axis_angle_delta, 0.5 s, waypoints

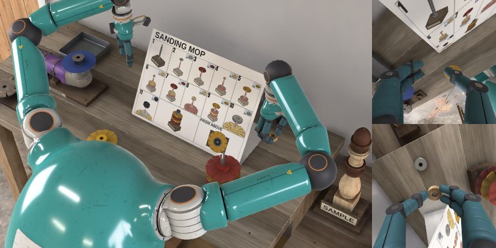R 529 -228 143, 1 -1 -100, -95 32 -1, 21, tips 0 -20 145, 12 18 146, -12 19 146. L 501 281 227, 0 0 -100, -64 -77 0, 42, tips 0 30 145, 12 -29 146, -12 -29 147. Base. Camera -601 -761 1468, 56 42 -72, 57 -82 -3

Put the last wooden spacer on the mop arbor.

right position: -15.5 5.6 6.8; rotation: 0.03 -0.01 -1.00 10.4; gripper: 0.6; thumb: 0.0 1.1 -0.4; index: 0.0 -0.9 -0.3; middle: 0.0 -0.9 -0.3
left position: 0.0 0.0 0.0; rotation: 0.39 -0.90 0.19 0.1; gripper: 4.2; thumb: 0.0 0.0 0.0; index: 0.0 0.0 0.0; middle: 0.0 0.0 0.0
